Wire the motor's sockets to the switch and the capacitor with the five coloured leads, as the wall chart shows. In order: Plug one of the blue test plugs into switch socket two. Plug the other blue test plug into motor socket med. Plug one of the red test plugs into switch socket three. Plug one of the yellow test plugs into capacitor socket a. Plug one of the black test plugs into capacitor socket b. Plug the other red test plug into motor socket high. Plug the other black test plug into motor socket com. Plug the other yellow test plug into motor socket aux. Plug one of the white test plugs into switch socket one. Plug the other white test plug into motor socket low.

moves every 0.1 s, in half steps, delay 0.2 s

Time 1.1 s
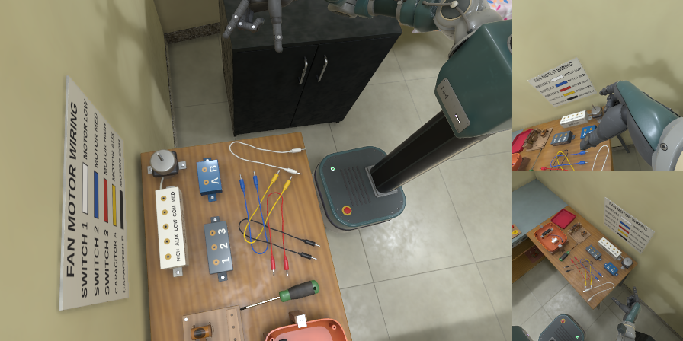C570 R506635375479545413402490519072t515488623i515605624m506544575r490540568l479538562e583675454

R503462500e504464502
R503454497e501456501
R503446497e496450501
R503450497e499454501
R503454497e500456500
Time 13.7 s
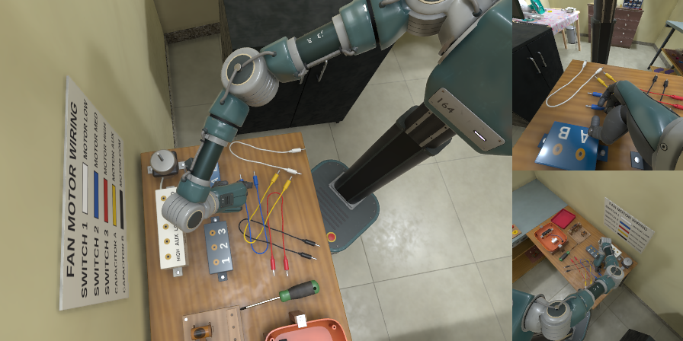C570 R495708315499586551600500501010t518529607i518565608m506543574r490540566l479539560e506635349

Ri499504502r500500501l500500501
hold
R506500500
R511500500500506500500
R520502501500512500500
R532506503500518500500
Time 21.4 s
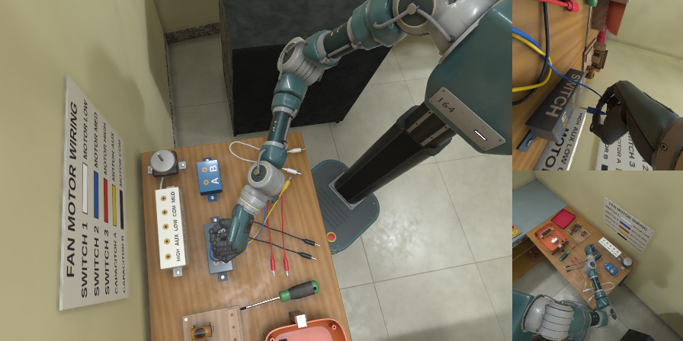C570 R481696270413543475524492403001t517534607i519556608m506545563r490543556l478542551e540663383

R501508501
hold
hold
R503500497
hold
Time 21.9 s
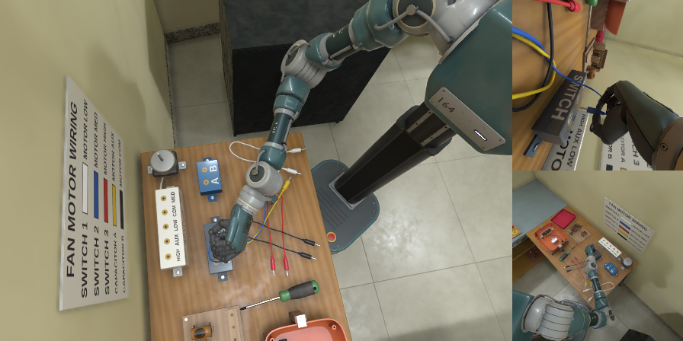C570 R481699270414544473524488404001t517534607i519556608m506545563r490543556l478542551e543665382

hold
R503498500
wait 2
R503500500
R501502501
R501504501
R503504500
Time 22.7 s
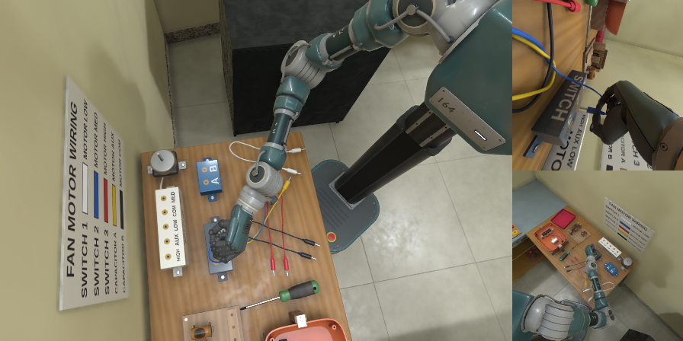C570 R481699270414544473524488404001t517534607i519556608m506545563r490543556l478542551e543665382

R503504500
R503504500
R503504500
hold
hold
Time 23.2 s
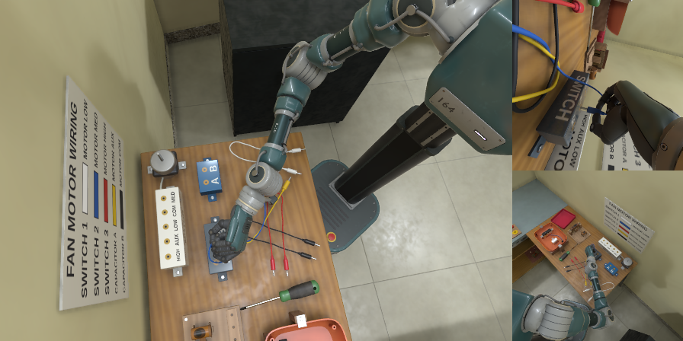C570 R481700270414544473524488404001t517534607i519556608m506545563r490543556l478542551e544665382

R503504500t501508496i501493497
R503510500t502512494i502490495
R503516500t502514493i503488493
R503520500500500500500t503516491i503486491
R503522500t503518489i504484489
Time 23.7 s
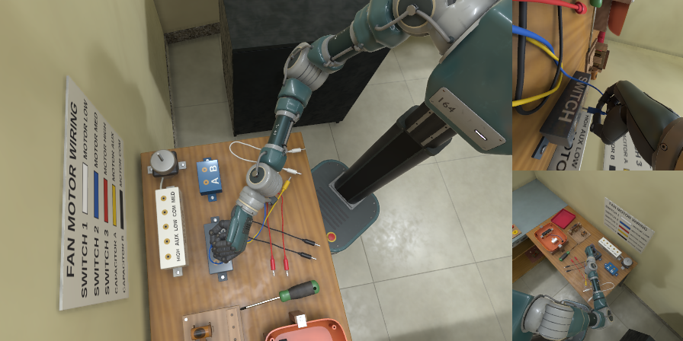C570 R481701270414544473524488404001t517535606i519556608m506545563r490543556l478542551e544666381

R503522500t504520488i504482488
R504522502t505522486i505480485
R504522502t506524484i505478483
hold
Rt506523485i505478484
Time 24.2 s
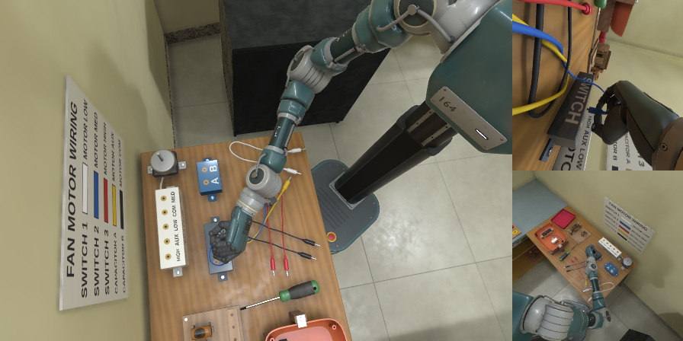C570 R481703270414543473524487404000t515535606i519556608m506545563r490543556l478542551e546667380

hold
hold
R501522501
R501524501
R501526501
hold
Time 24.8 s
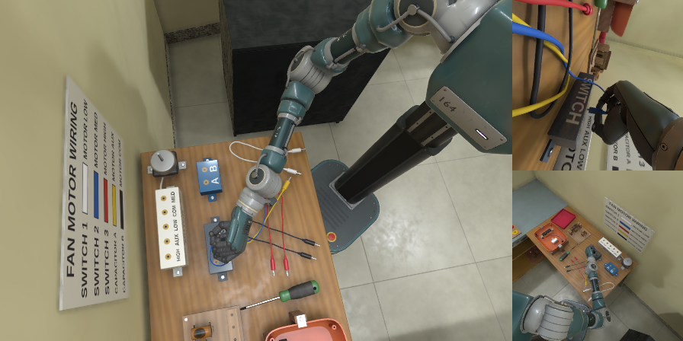C570 R481704270414543473524487404000t514536606i519556608m506545563r490543556l478542551e547667380

hold
hold
R501512501
R501506501
R501500501
R501498501
